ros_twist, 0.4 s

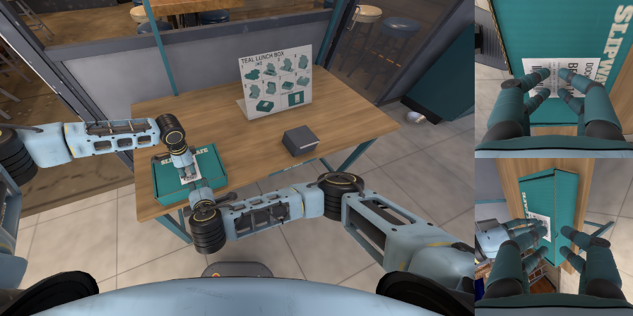R 362 118 919, 69 26 -68, -63 -25 -74, 18, tips 19 -17 131, 19 18 131, -19 17 131, -19 -17 131. L 471 189 873, 3 1 -100, 93 36 3, 11, tips 19 14 131, 19 -13 131, -19 -13 131, -19 14 131. Base. Head 0 54. Camera 126 1 1433, 58 0 -81, 0 -100 0

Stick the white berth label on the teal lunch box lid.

right_twist: {linear: {x: 0.000, y: 0.000, z: 0.000}, angular: {x: 0.00, y: 0.00, z: 0.00}}
right_gripper: {position: 0.019}
right_thumb: {thumb_x: 0.000, thumb_y: 0.000, thumb_z: 0.000}
right_index: {index_x: 0.000, index_y: 0.000, index_z: 0.000}
right_middle: {middle_x: 0.000, middle_y: 0.000, middle_z: 0.000}
right_ring: {ring_x: 0.000, ring_y: 0.000, ring_z: 0.000}
left_twist: {linear: {x: -0.035, y: -0.013, z: 0.001}, angular: {x: 0.00, y: 0.00, z: 0.00}}
left_gripper: {position: 0.016}
left_thumb: {thumb_x: 0.000, thumb_y: 0.000, thumb_z: 0.000}
left_index: {index_x: 0.000, index_y: 0.000, index_z: 0.000}
left_middle: {middle_x: 0.000, middle_y: 0.000, middle_z: 0.000}
left_ring: {ring_x: 0.000, ring_y: 0.000, ring_z: 0.000}
cmd_vel: {linear: {x: 0.000, y: 0.000}, angular: {z: 0.000}}
head: {pan: 0.00, tilt: 0.00}
